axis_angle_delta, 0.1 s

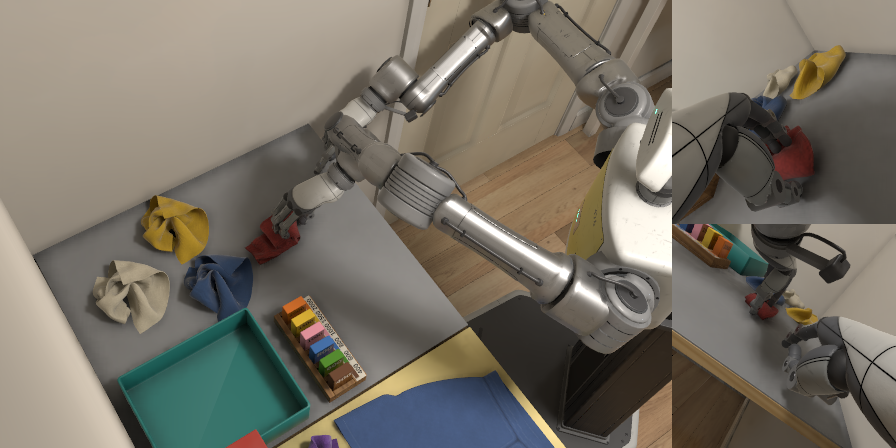R 661 -157 15, 21 28 -94, 56 75 34, 0, tips 27 86 101, 32 119 131, 5 44 71, -10 41 63. L 705 44 26, 21 21 -95, -66 -69 -30, 45, tips 14 -21 134, 25 -82 135, 6 -82 135, -11 -80 131. Base. Camera 452 919 1504, 9 -52 -85, -96 -26 6

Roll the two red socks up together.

right position: 0.0 0.0 0.0; thumb: 0.0 0.0 0.1; index: 0.0 0.0 0.0; middle: 0.0 0.0 0.0; ring: 0.0 0.0 0.0
left position: 0.1 0.2 -0.2; rotation: 0.71 -0.70 0.00 1.4; gripper: 3.8; thumb: 0.1 -0.4 0.0; index: 0.0 0.5 0.0; middle: 0.0 0.5 0.0; ring: 0.0 0.4 0.0
base: 0.0 0.0 0.0
